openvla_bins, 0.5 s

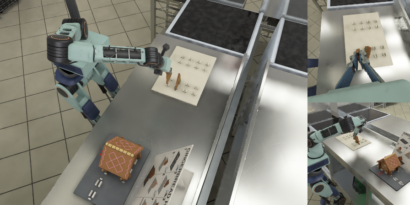R 75 -170 1274, 31 7 95, 93 18 -32, 7. Base. Camera 1092, 0 -57 -82

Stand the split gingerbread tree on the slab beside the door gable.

106 147 81 87 147 70 0 128 128 128
